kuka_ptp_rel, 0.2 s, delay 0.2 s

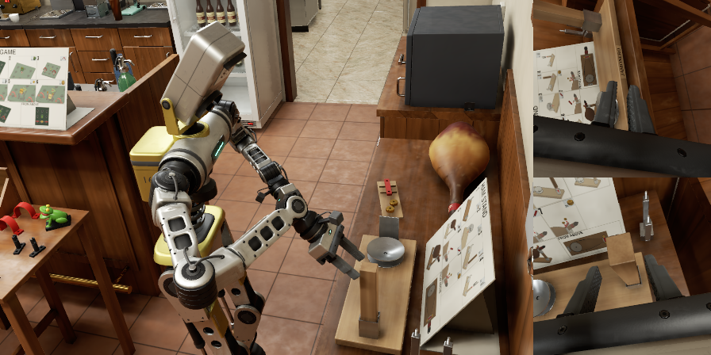R joints 69 62 -72 124 -141 77 70, 508 -249 252, 71 -7 -70, -10 -99 -1, 56. L joints -10 48 -40 138 13 -34 106, 318 63 125, 59 -65 -47, -31 36 -88, 15. Torso joints 472. Base. Camera 603 -1224 1122, -24 82 -53, 97 22 -11

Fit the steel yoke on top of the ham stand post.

R: PTP_REL {A1 0.02, A2 0.14, A3 0.07, A4 0.25, A5 0.07, A6 0.12, A7 0.06}
